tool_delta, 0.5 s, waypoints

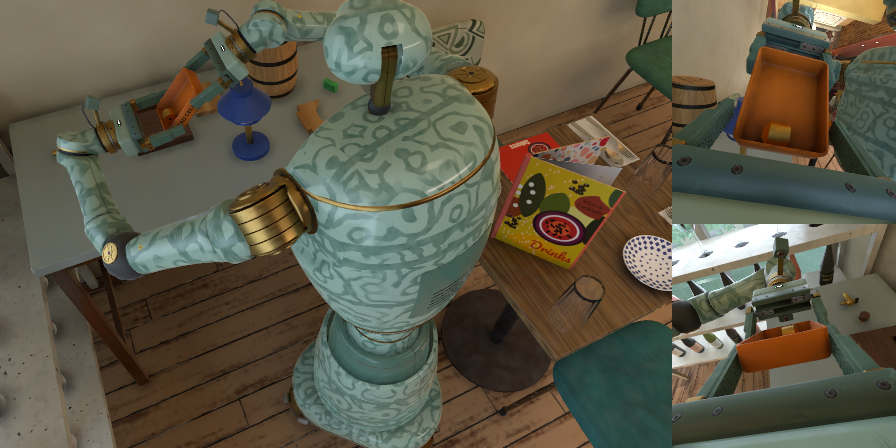R -294 737 895, -80 49 -36, -42 -2 91, 90. L -342 787 873, 90 -13 42, 42 1 -91, 110. Base. Camera 1850, 1 81 59, 100 -2 0

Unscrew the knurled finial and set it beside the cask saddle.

R500500500500500500490 L500500502500500500470 B500500500
